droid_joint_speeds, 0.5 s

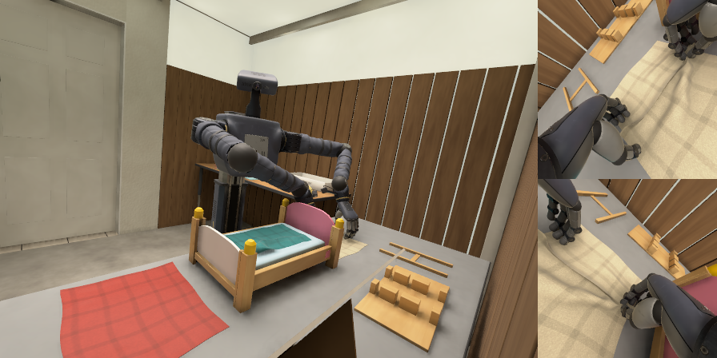R joints 79 -1 -112 96 37 -69 96, 449 137 17, 0 0 -100, 94 33 0, 2, tips 16 47 121, 22 60 127, 4 68 124, -12 59 122, -27 61 109. L joints 89 79 -123 125 40 -47 64, 404 326 21, -15 2 -99, -99 7 15, 52, tips 15 -14 124, 21 -82 124, 4 -79 125, -12 -79 122, -28 -80 110. Torso joints 669. Base. Camera 1087 -548 390, -82 54 -16, 53 84 13

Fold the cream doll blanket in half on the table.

[0.00, 0.00, 0.00, 0.00, 0.00, 0.00, 0.00, 1.00, 0.000, 0.000, 0.000, 0.000, 0.000, 0.000, 0.000, 0.001, -0.002, 0.000, 0.000, 0.000, 0.000, 0.000, 0.000, 0.00, 0.04, 0.00, 0.04, -0.01, -0.01, -0.01, 0.47, 0.000, 0.000, 0.000, 0.000, 0.008, 0.003, 0.000, 0.000, 0.000, 0.000, 0.000, 0.000, 0.000, 0.000, 0.000, 0.000, 0.000, 0.000, 0.000]
